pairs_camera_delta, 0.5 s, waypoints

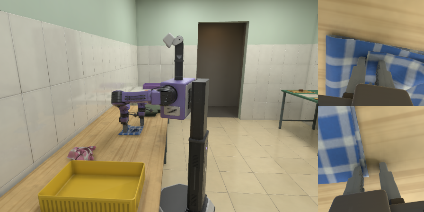R -150 163 1828, 0 97 24, 6 -24 97, 29. L -277 203 1687, 0 96 28, 8 -28 96, 21. Base. Camera 616, -1 -97 -24

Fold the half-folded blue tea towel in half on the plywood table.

R: position x=+0 y=+0 z=+0 rotation rx=+0.0 ry=+0.0 rz=+0.0 | L: position x=-1 y=+4 z=-3 rotation rx=-0.4 ry=+0.0 rz=-0.1 grip=-7 | base forward=+0 left=+0 turn_left=+0.0
